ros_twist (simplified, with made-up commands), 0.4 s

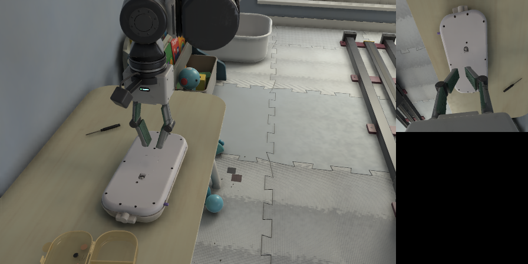R 802 191 107, 0 0 -100, 100 -4 0, 16. Camera 618 776 556, 13 -81 -58, -99 -16 0

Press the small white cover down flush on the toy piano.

twist: {linear: {x: -0.111, y: -0.029, z: 0.107}, angular: {x: 0.00, y: 0.01, z: 0.00}}
gripper: {position: 0.077}
